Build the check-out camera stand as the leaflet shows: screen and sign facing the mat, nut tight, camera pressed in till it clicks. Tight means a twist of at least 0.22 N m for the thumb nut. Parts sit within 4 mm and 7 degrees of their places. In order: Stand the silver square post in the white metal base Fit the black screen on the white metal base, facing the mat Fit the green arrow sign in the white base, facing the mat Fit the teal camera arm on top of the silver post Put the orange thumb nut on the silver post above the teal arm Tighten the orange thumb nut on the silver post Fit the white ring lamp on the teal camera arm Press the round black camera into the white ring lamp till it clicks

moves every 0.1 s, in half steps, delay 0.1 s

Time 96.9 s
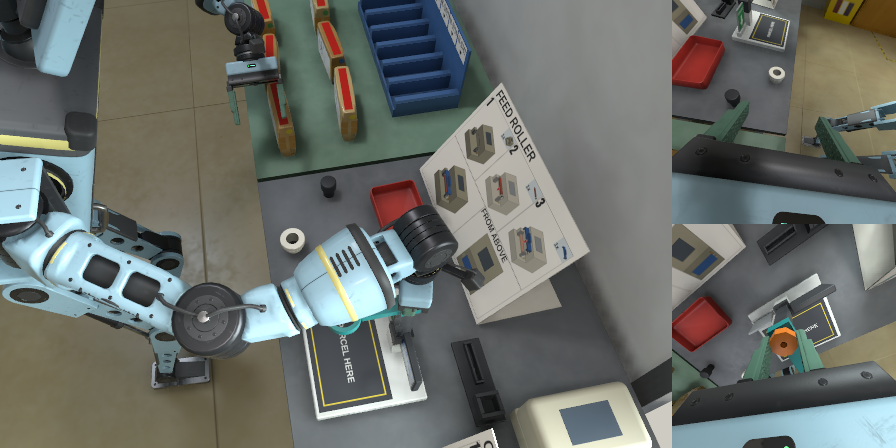C559 R533722345500600500470500405035e462680318 L459735459516559421402502482093e398674552

R503502498500610500500
R502502496500610500500
R502502496500610500500
R500502497500610500500
R500502497500610500500
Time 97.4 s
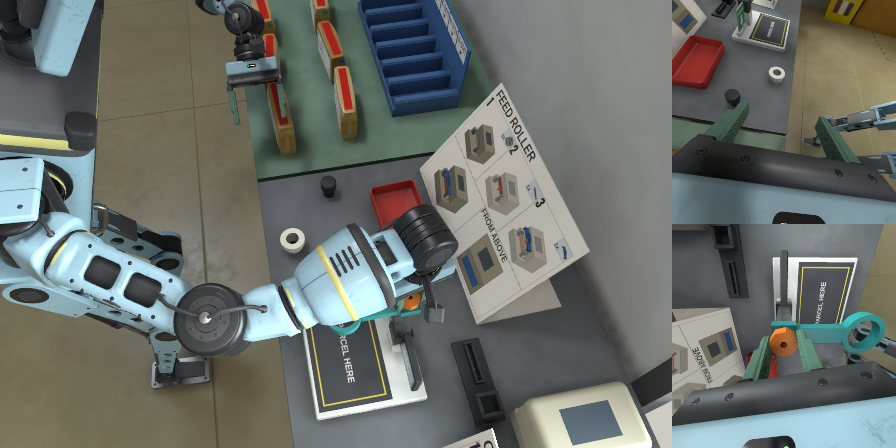C559 R533722346500600500405500468035e462681318 L459735459516559421402502482093e398674552

R502502496500610500500
R502502496501608502500
R500502497500590500500
R500502497500568500500
R500502497500540500500
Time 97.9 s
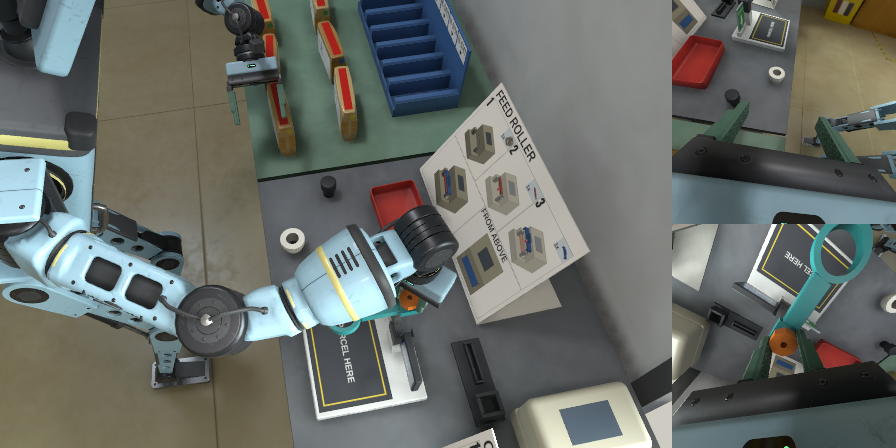C559 R533722346500600500424500565035e462682319 L459735459516559421402502482093e398674552

hold
hold
hold
R500502497500500500516
hold
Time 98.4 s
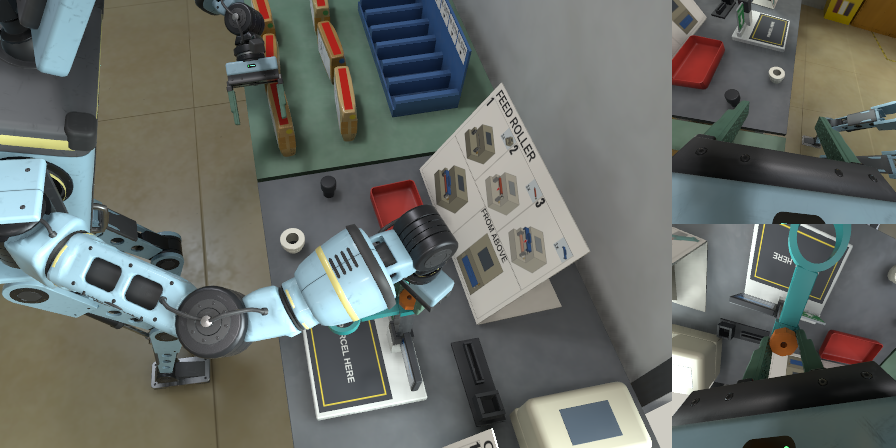C559 R533722345500600500432500574036e462682319 L459735459516559421402502482093e398674552

hold
hold
R500498500500484500500
R500498500500460500500
R500500500500432500500
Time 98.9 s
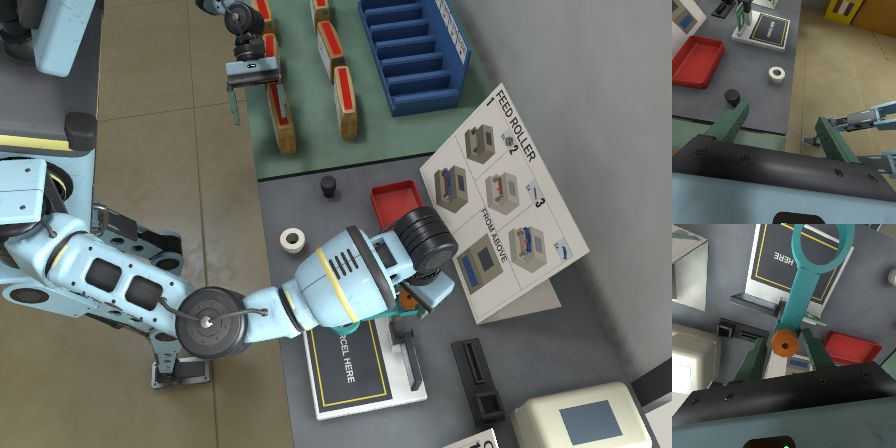C559 R533723345500600500426500567051e462682319 L459735459516559421402502482093e398674552

R500500500499408498500
R500500500500394497500
R500500500502392499500
R500500500500392500500
R501500502499390498500
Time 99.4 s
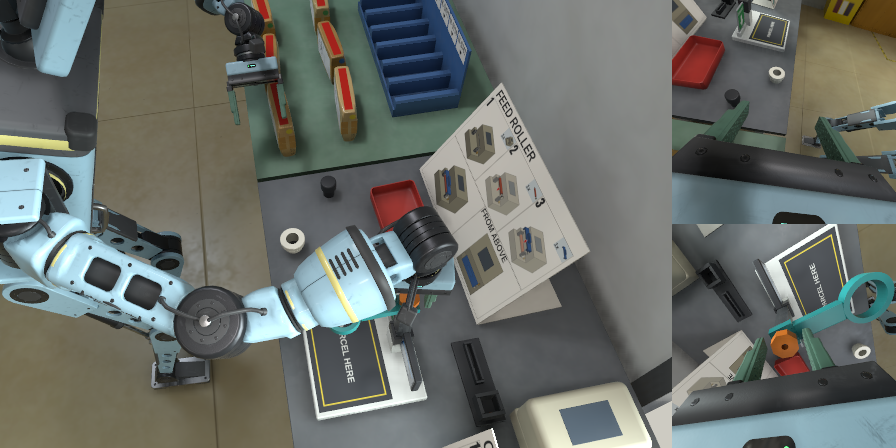C559 R533723345500600501401500483051e462681318 L459735459516559421402502482093e398674552

R501500502500388497500
R500500500502390499500
R499500498500390500500
R500500500499390498500
R500500500500390497500
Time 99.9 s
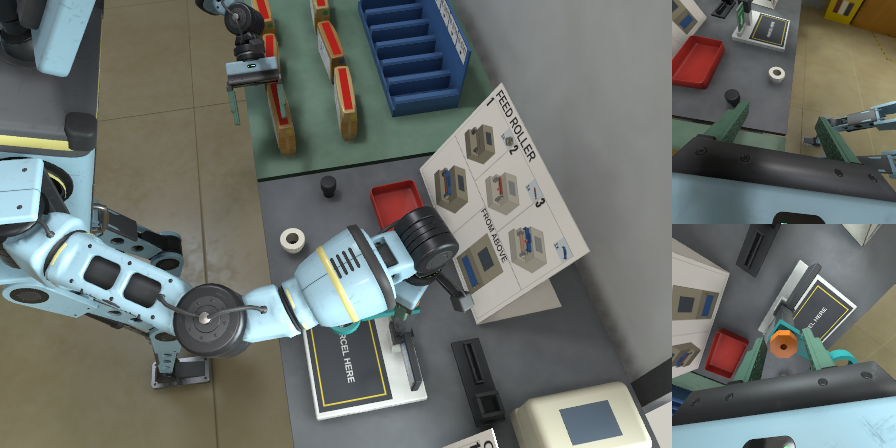C559 R533723345500600501456500410051e462680318 L459735459516559421402502482093e398674552

R500500500502390499500
R500500500500390500500
R501500502499390498500
R500500500500390497500
R500500500502390499500
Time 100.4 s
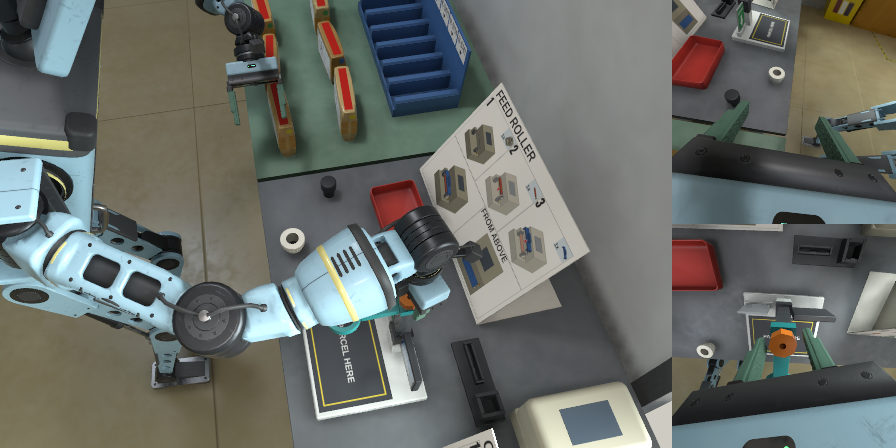C559 R533723345500600500564500423051e462679318 L459735459516559421402502482093e398674552

R500500500500392500500
R500498500499392498500
R500500500500390497500
R500500500502390499500
R500500500500390500500
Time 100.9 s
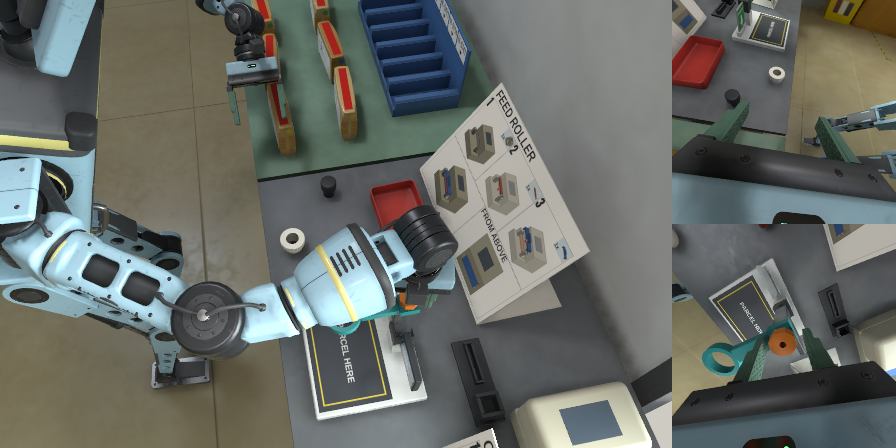C559 R533723345501600501599499517051e462678317 L459735459516559421402502482093e398674552

R500500500500390500500
R500500500499390498500
R500500500499390498500
R500500500500400500500
R500500500500420500500
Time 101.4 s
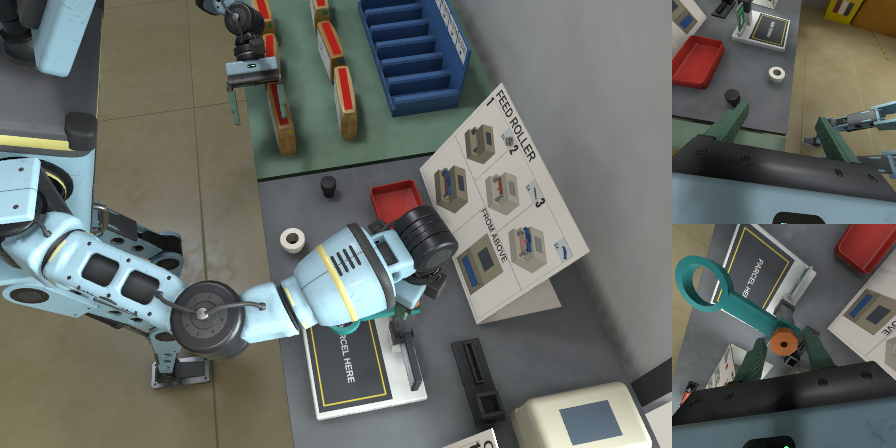C559 R533723345500600500536500593051e462677317 L459735459516559421402502482093e398674552

R500500500502448499500
R500500500502478499500
hold
hold
R500500500498500501460
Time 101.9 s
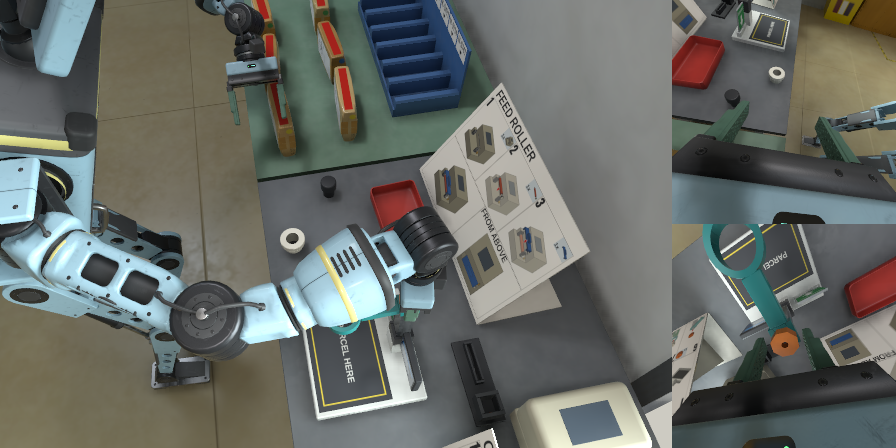C559 R533723345500600501504499600051e462677317 L459735459516559421402502482093e398674552

R500500500500500500460
R500500500500500500460
R500500497500500500465
hold
hold
hold
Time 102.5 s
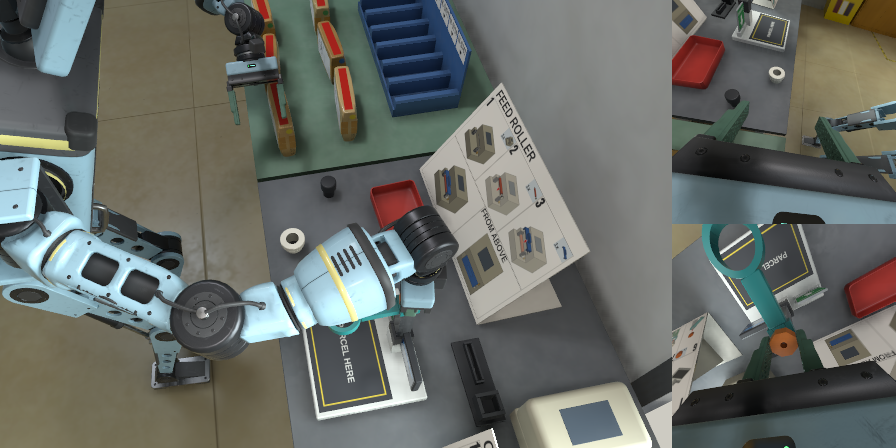C559 R533723345500600501504499600035e462677317 L459735459516559421402502482093e398674552

hold
R500500500500528500500
R500500500498558501500
R500500497498582501500
R500500497500600500500
R499500498500608500500
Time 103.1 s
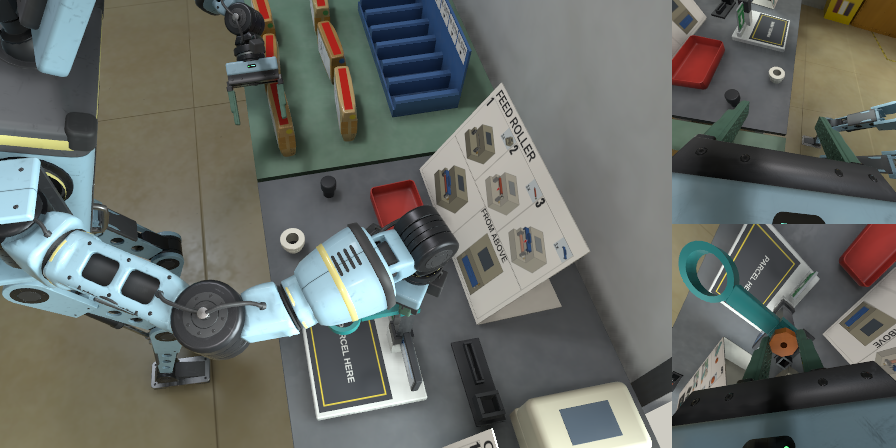C559 R533723345500600501559500581035e462678317 L459735459516559421402502482093e398674552

R500500500500608503500
R500500500501610502500
R500500500500610500500
R500500500500610500500
R500500500500610500500
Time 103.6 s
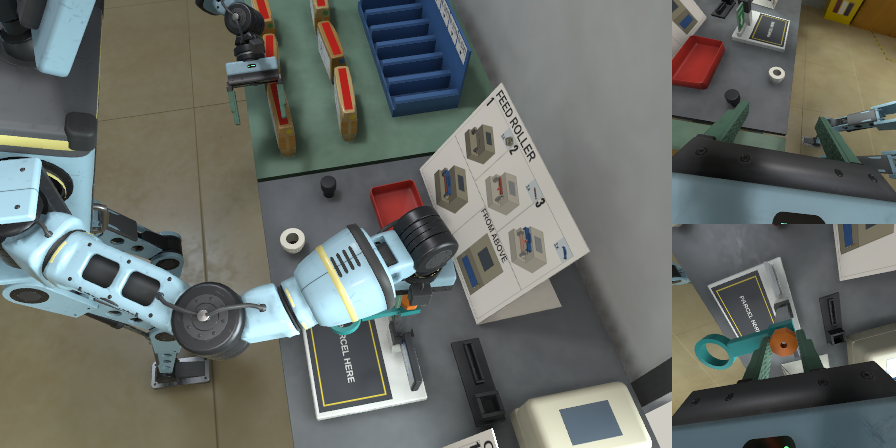C559 R533723345500600500600500490035e462679317 L459735459516559421402502482093e398674552

R502500499501610502500
R502500499501610502500
R502500499498612501500
R502500499498610501500
R502500499500610500500e498498497
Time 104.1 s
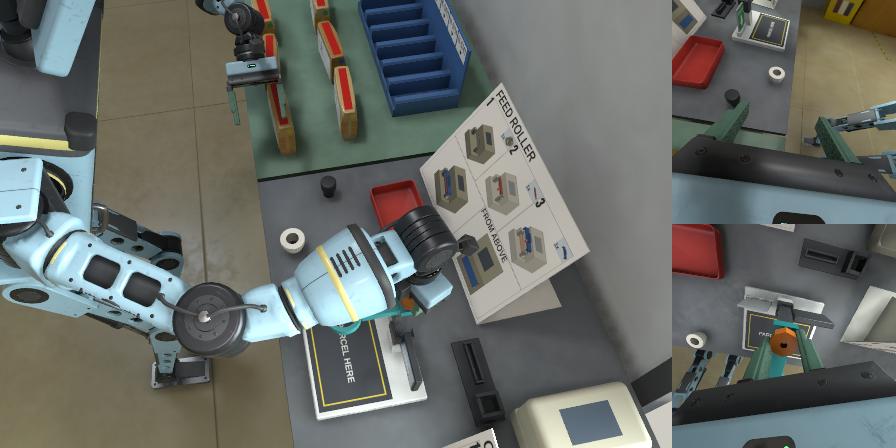C559 R533723345500600500542500409035e462680318 L459735459516559421402502482093e398674552

R502500499500612500500
R500500497500610500500
R500500497500610500500
R500500497501610502500
R500500497501610502500
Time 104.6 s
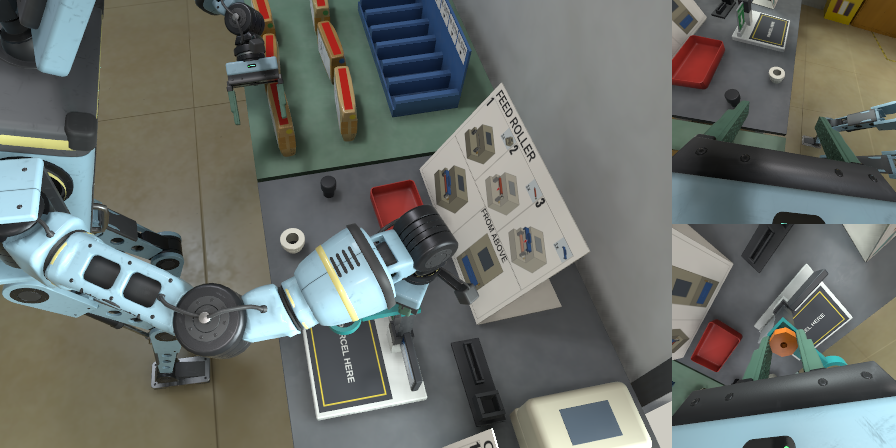C559 R533723345500600500443500418035e462680318 L459735459516559421402502482093e398674552

R500500497500612500500
R500500497500612500500
R500500497500610500500
R500500497500610500500
R500500497501610502500
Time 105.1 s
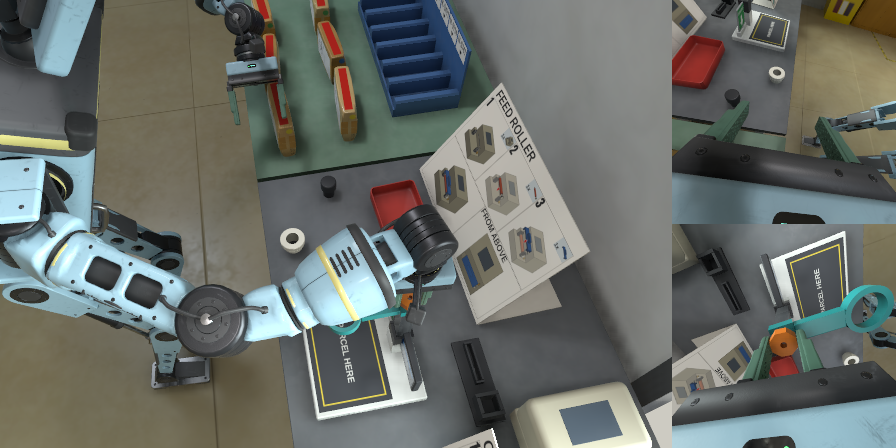C559 R533723346500600500400500499035e462681319 L459735459516559421402502482093e398674552

R500500497500606500500
R500500497500592500500
R500500497500570500500
R500500497500538500500
hold
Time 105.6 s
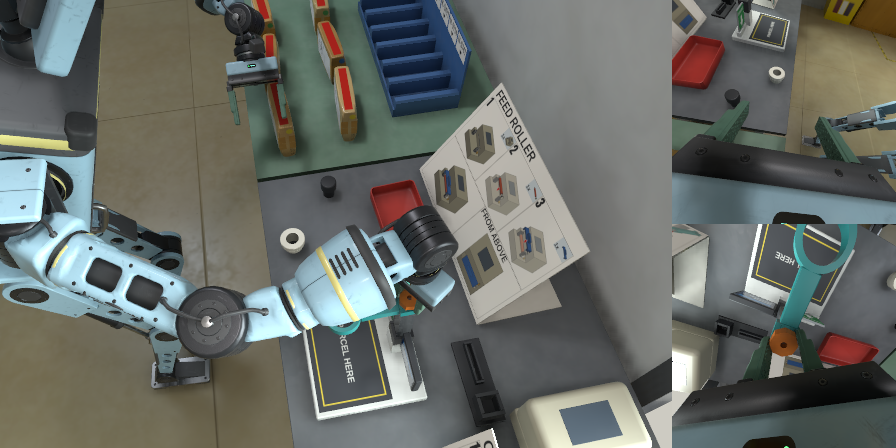C559 R533723345500600500432500573035e462683319 L459735459516559421402502482093e398674552

hold
R500500497500500500516
hold
hold
hold
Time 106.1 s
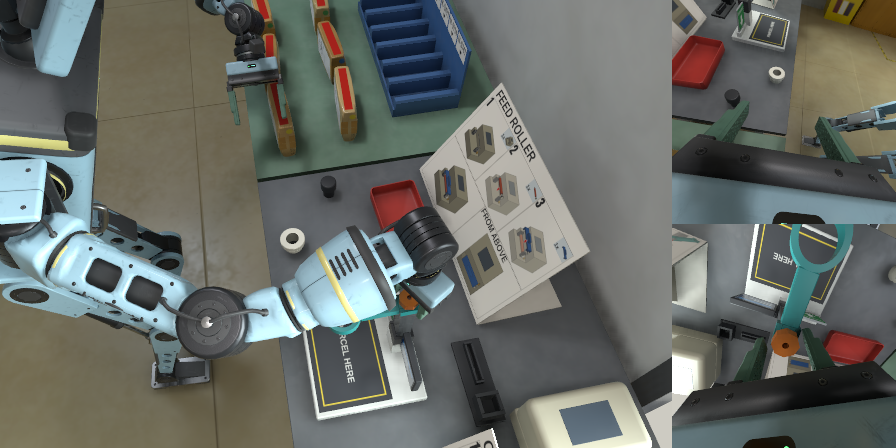C559 R533723345500600500433500574051e462683319 L459735459516559421402502482093e398674552

R500500500500494500500
R500500500500472500500
R500500500500446500500
R500500500500420500500
R500500500500400497500
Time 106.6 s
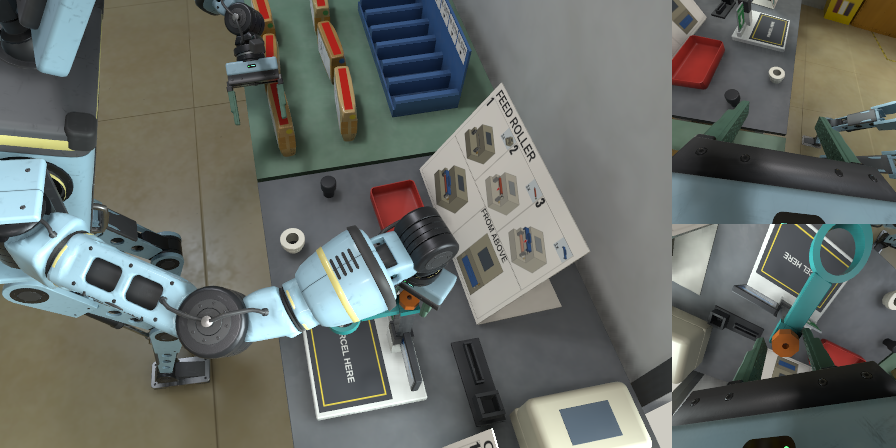C559 R533723345500600500410499543051e462682319 L459735459516559421402502482093e398674552

R500500500500392497500
R500500500499390498500
R500500500500390500500
R500500500500390500500
R500500500500392497500
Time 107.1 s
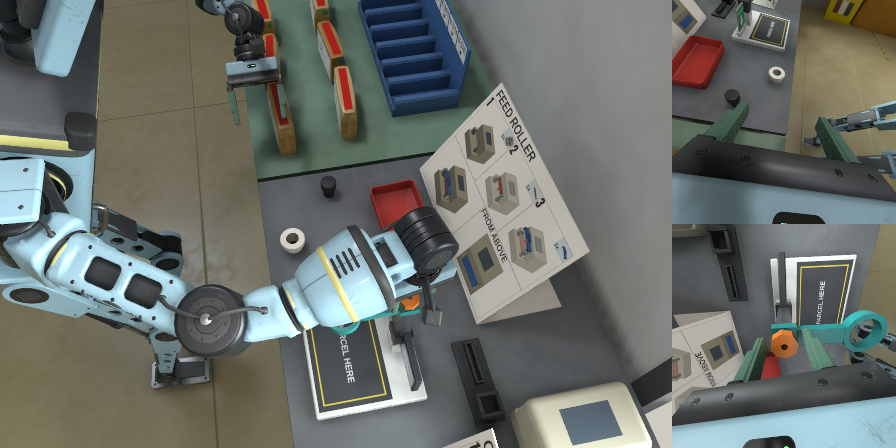C559 R533723345500600500417500444051e462681318 L459735459516559421402502482093e398674552

R500500500500390497500
R500500500500390500500
R501498502500390500500
R500500500502390499500
R499500498500390497500
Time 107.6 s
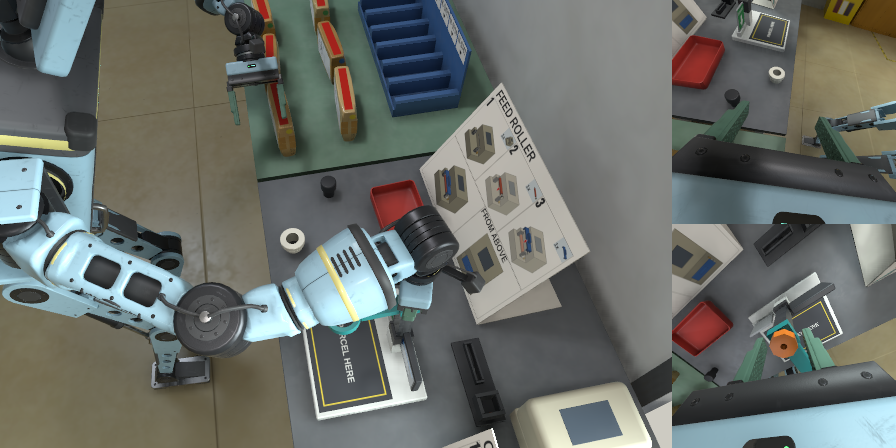C559 R533723345500600501507501400051e462680318 L459735459516559421402502482093e398674552

R500500500500392497500
R501500502500392500500
R501500502500390500500
R500500500500390497500
R499500498500390497500
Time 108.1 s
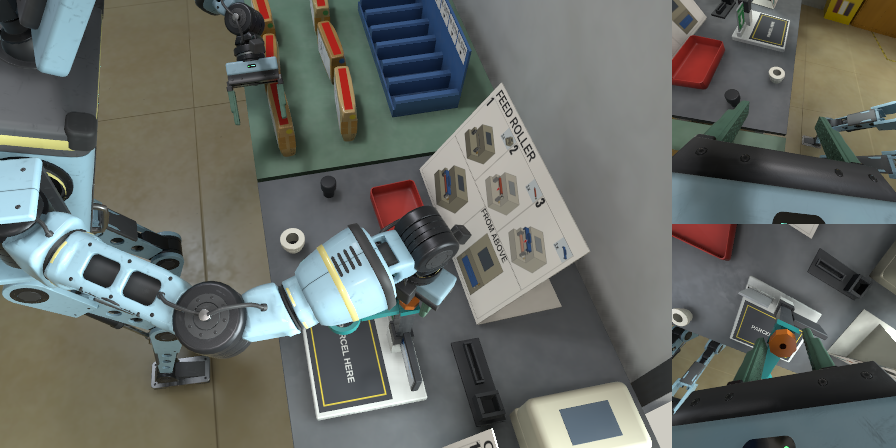C559 R533723345500600500589500455051e462679318 L459735459516559421402502482093e398674552

R499500498500390500500
R500498500500390500500
R501500502499390498500
R500500500500390497500
R500500500500390500500
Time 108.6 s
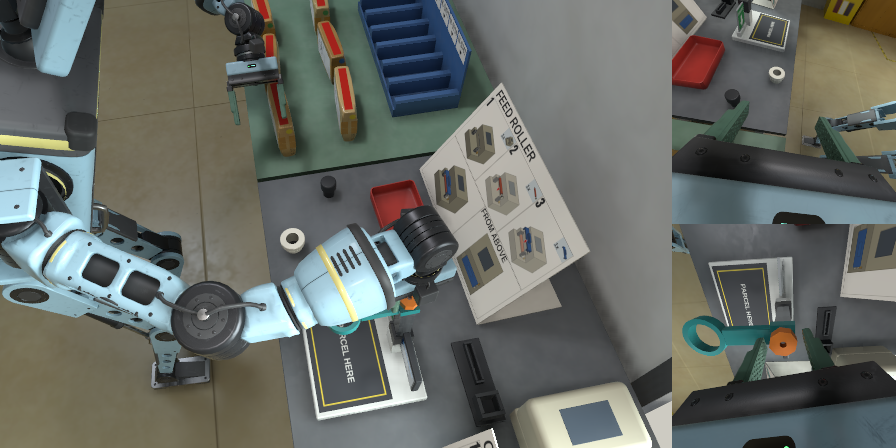C559 R533723345500600500583499555051e462678317 L459735459516559421402502482093e398674552

R500500500500390500500
R501500502500394500500
R500500500500410500500
R500500500502432499500
R500500500500462497500
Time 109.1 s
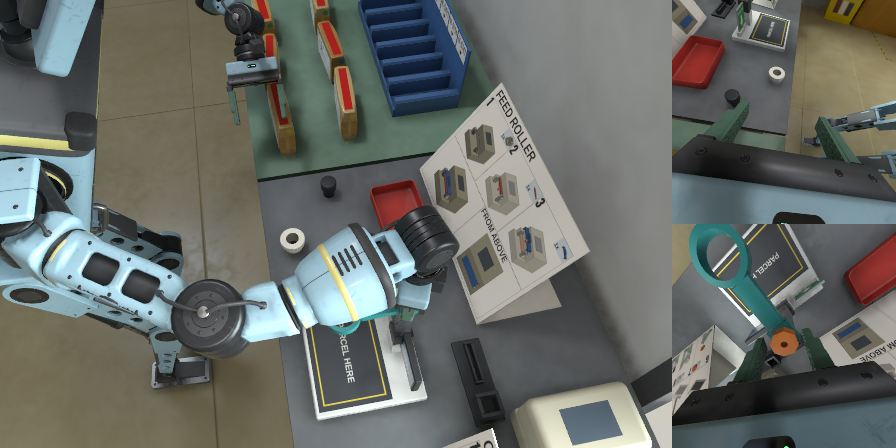C559 R533723345500600500515500599051e462677318 L459735459516559421402502482093e398674552

hold
R500500500500498500500
R500500500498500501460
R500500500500500500460
R500500500500500500460
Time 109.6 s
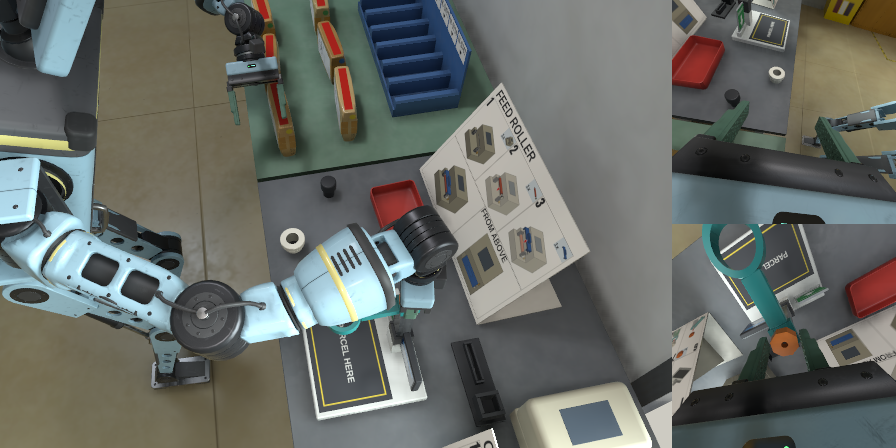C559 R533723345500600500504500600035e462677317 L459735459516559421402502482093e398674552

R499500498500500500490
R500500497500500500490
R502500499500500500490
hold
hold
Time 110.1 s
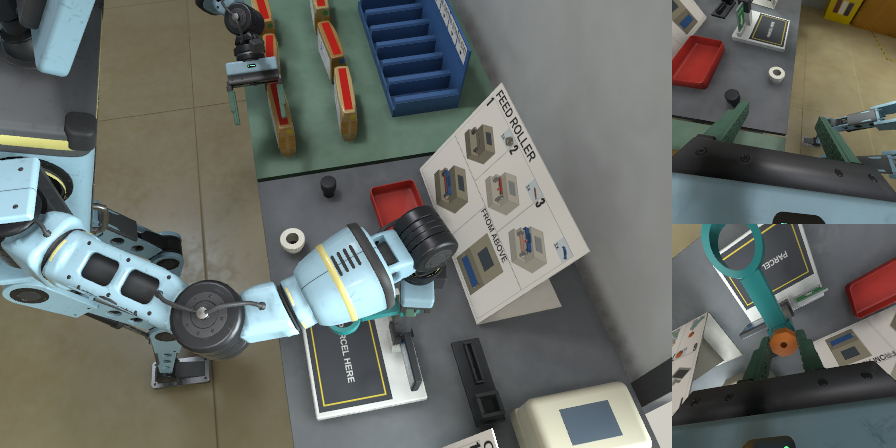C559 R533723345500600500504500600035e462677317 L459735459516559421402502482093e398674552

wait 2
R499500498500528500500
R499500498500558500500
R499500498501582502500
R500500500501600502500
R500500500501608502500
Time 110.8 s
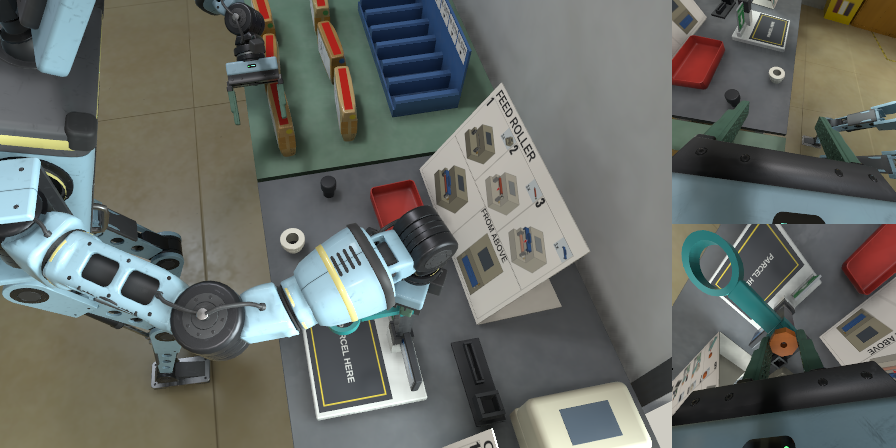C559 R533723345500600500541500591035e462678317 L459735459516559421402502482093e398674552

R500500500501610502500
R500500500501610502500
R500500500500610500500
R500500500500610500500
R502500499500610500500
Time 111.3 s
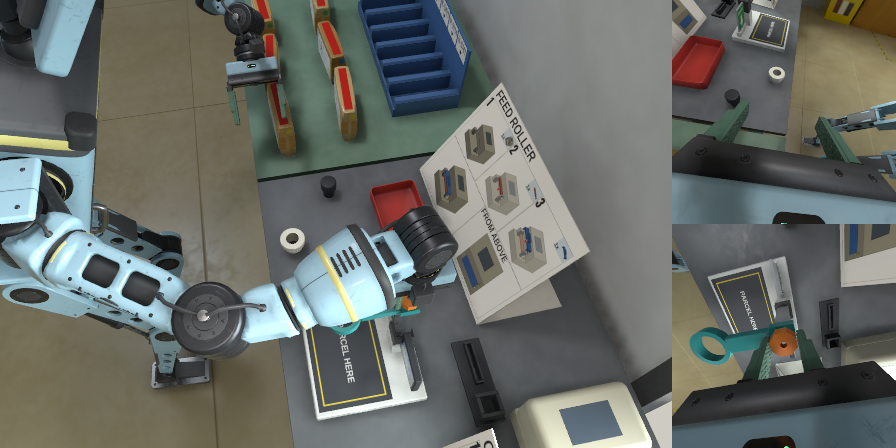C559 R533723345500600500599500511035e462679318 L459735459516559421402502482093e398674552

R502500499500612500500e503496500
R502500499500610500500
R502500499500610500500
R502500499500612500500
R502500499500610500500
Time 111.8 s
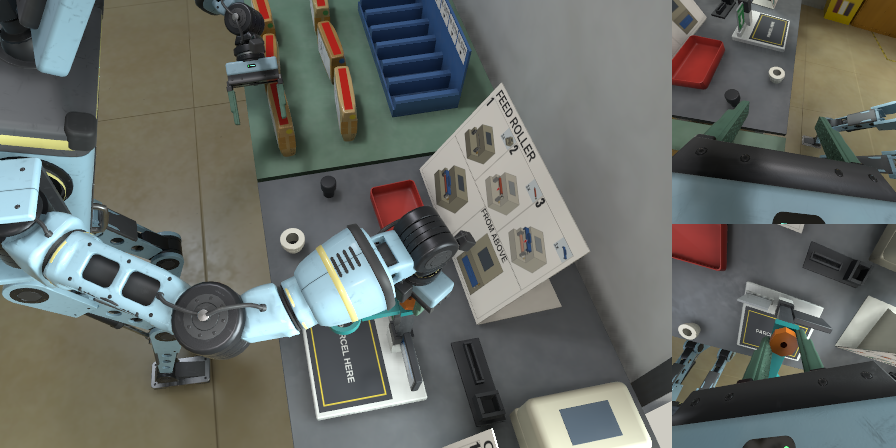C559 R533723345500600500551501414035e462679318 L459735459516559421402502482093e398674552

R502500499500610500500
R502500499500610500500
R502500499500610500500
R502500499500610500500
R503502498500612500500
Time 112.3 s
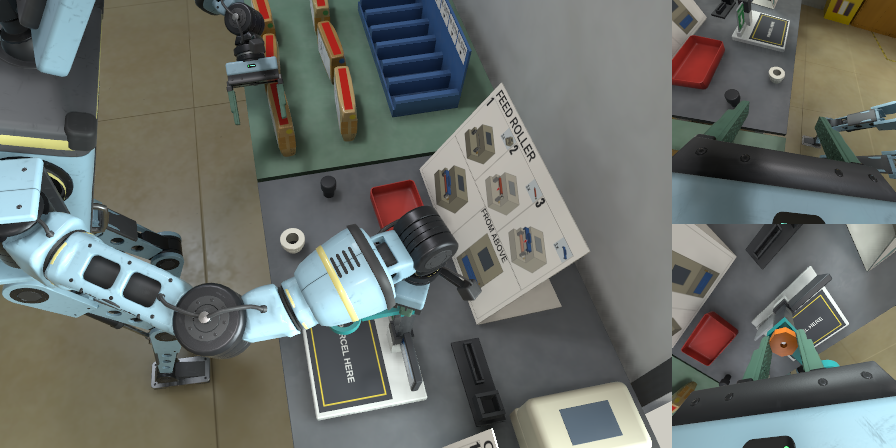C559 R533723345500600500451500413035e462680318 L459735459516559421402502482093e398674552

R502502496500612500500
R502502496500610500500
R500502497500610500500
R500502497500610500500
R500502497500610500500
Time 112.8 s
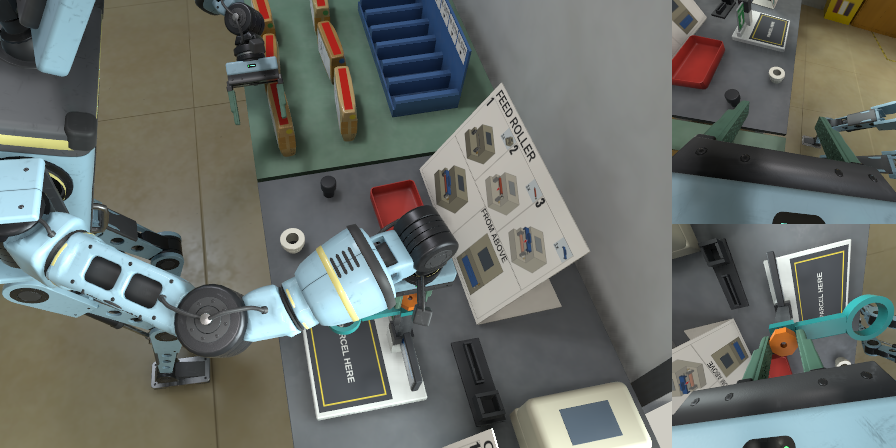C559 R533723346500600500400500499035e462682318 L459735459516559421402502482093e398674552

R500502497500606500500
R500502497500590500500
R500502497500570500500
R500502497500538500500
R500502497500512500500
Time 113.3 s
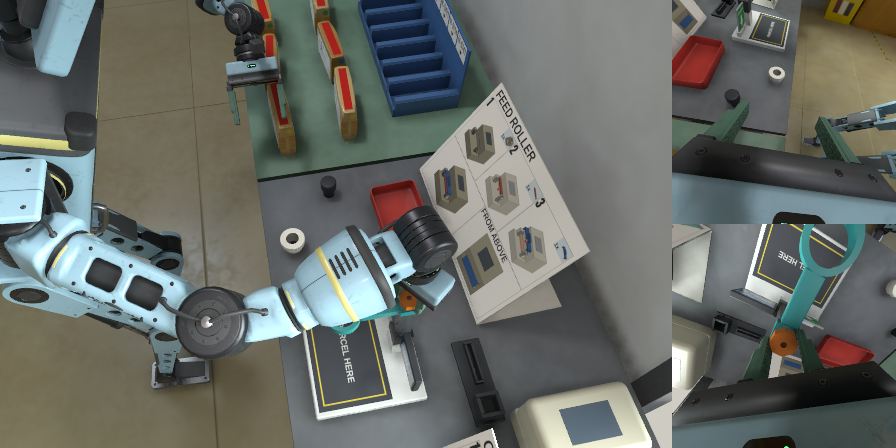C559 R533723346500600500431500572035e462683319 L459735459516559421402502482093e398674552

hold
hold
R500502497500500500516
hold
hold
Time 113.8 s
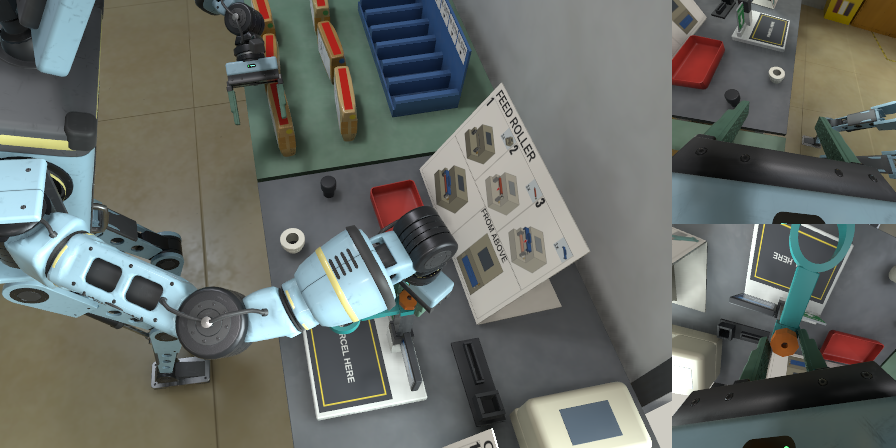C559 R533723345500600500433500574051e462683319 L459735459516559421402502482093e398674552

hold
R500498500500484500500
R500500500500460500500
R500500500500434500500
R500500500500414500500
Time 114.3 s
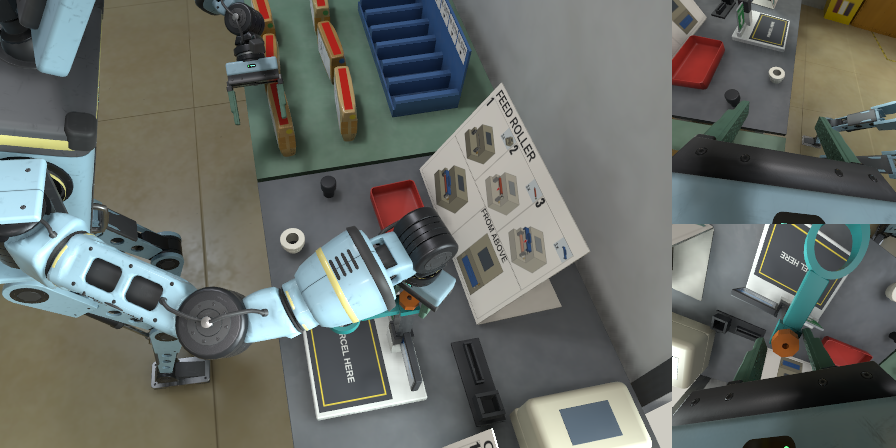C559 R533723345500600500414500552051e462682319 L459735459516559421402502482093e398674552

R500498500499404498500
R500500500500400497500
R500500500502398499500
R500500500500398500500
R500500500499400498500
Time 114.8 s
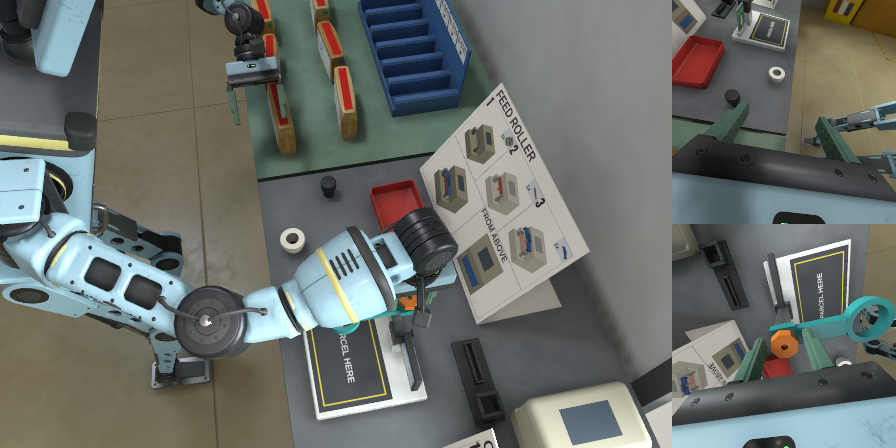C559 R533723345500600500408500461051e462681318 L459735459516559421402502482093e398674552

R500500500500400497500
R500500500502400499500
R500500500500398500500
R500500500499398498500
R500500500500398497500
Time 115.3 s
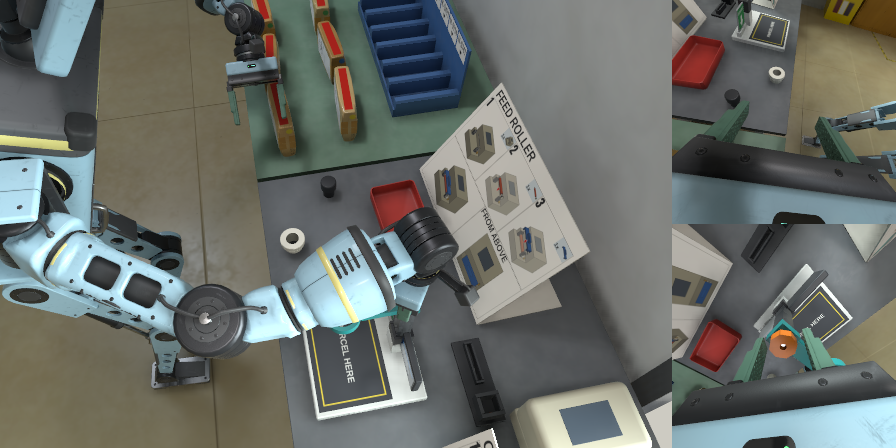C559 R533723345500600500470500405051e462680318 L459735459516559421402502482093e398674552

R500500500502400499500
R500500500500400500500
R501500502499398498500
R501500502500398497500
R500500500502400499500
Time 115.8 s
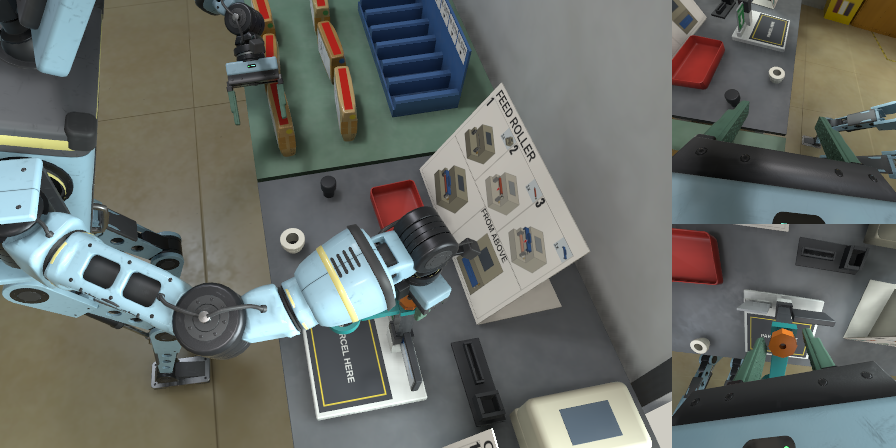C559 R533723345500600500569500427051e462679318 L459735459516559421402502482093e398674552

R499500498500400500500
R500500500499400498500
R500498500499398498500
R500498500500400500500
R500500500500400500500
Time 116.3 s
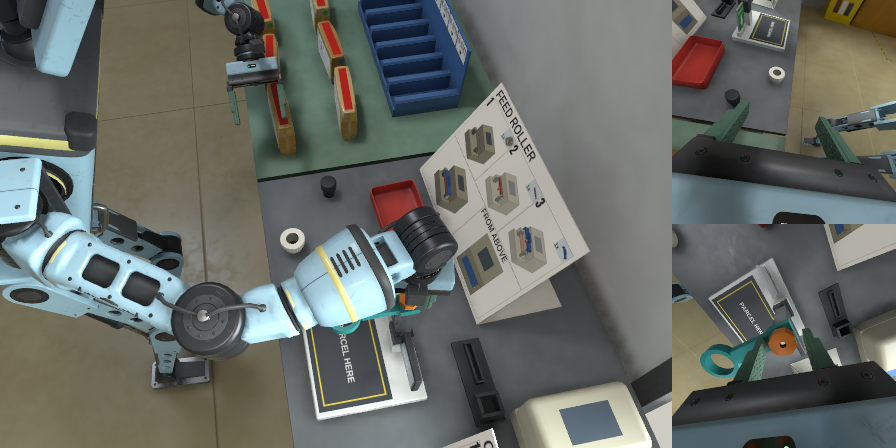C559 R533723345500600500599500514051e462678318 L459735459516559421402502482093e398674552

R500502500502408499500
R500500500502424499500
R500500500500448500500
R500500500500476500500
hold
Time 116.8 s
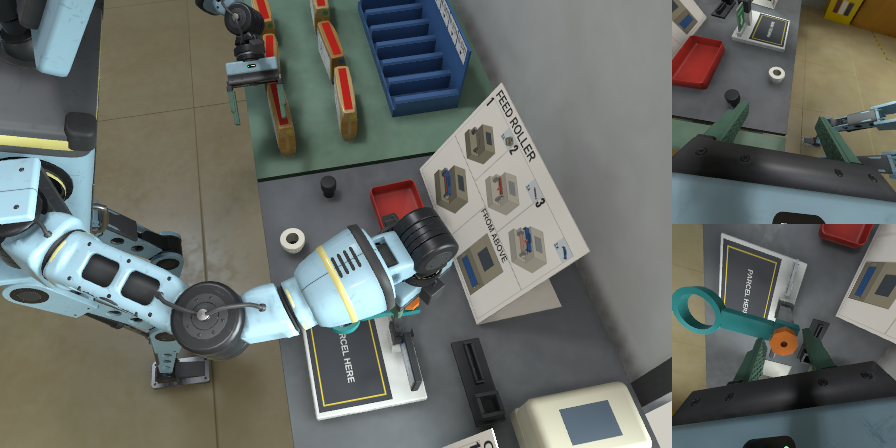C559 R533723345500600501574500567051e462678317 L459735459516559421402502482093e398674552

R500500500
R500500500500500500460
R500500500500500500460
R500500500500500500460
R500500500500500500464
hold
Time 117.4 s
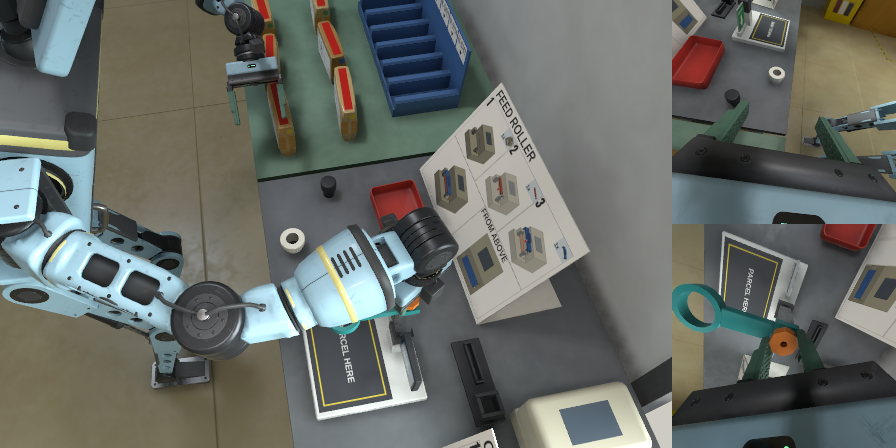C559 R533723345500600501573499568035e462678317 L459735459516559421402502482093e398674552

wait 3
R500500500500528500500
R500500500498556501500
R500500500498576501500
R500500500500588500500
R500500500500594500500
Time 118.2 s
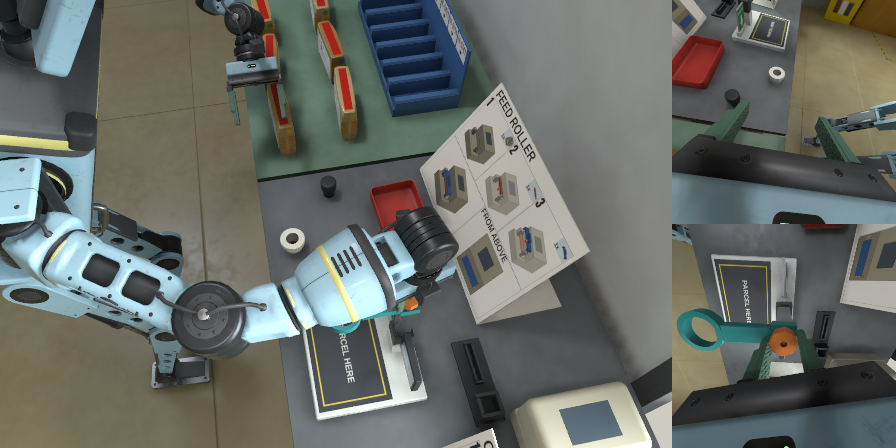C559 R533723345500600500593500537035e462678318 L459735459516559421402502482093e398674552

R500500500500594500500
R500500500500594500500
R502500499500594500500
R502500499501594502500
R503500500500594500500
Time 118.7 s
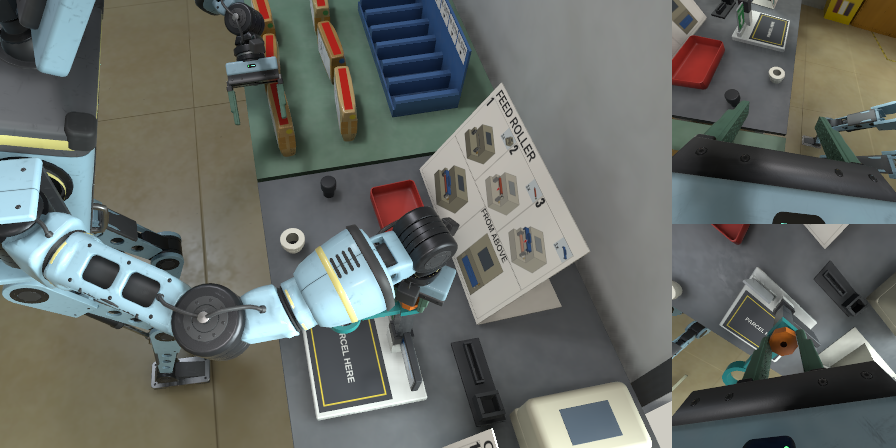C559 R533723345500600500587500451035e462679317 L459735459516559421402502482093e398674552

R501500502500596500500
R502500499500596500500e498498497
R502500499500594500500
R502502499500594500500
R502502499500596500500
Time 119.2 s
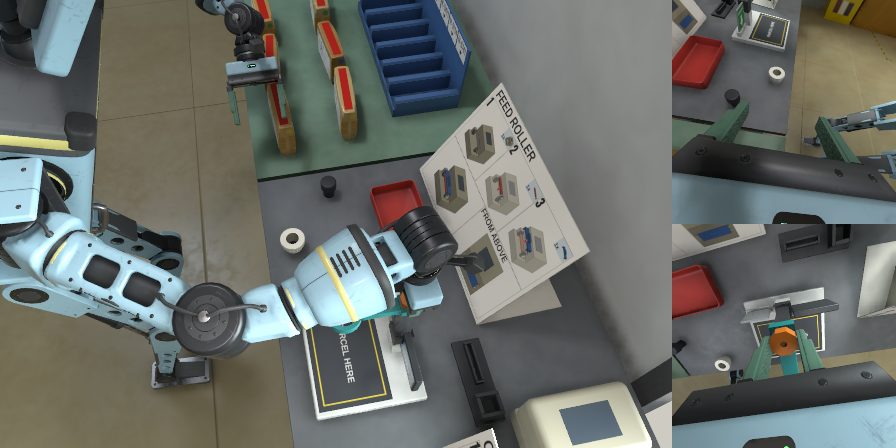C559 R533723345500600500516500401035e462679318 L459735459516559421402502482093e398674552

R502502499500594500500
R500502497500582500500
R502502496502568499500
R502502496502554499500
R502500496502542499500
